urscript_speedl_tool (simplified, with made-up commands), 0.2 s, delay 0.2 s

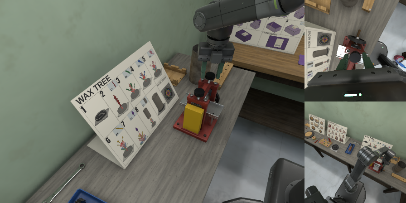R 197 425 574, 0 100 0, 99 0 -14, 44. Camera 626, -3 69 72, 100 5 0

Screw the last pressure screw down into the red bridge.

speedl(in_tool([0.000, 0.003, 0.004, 0.00, 0.00, -0.02]), a=5)
rq_move(154)
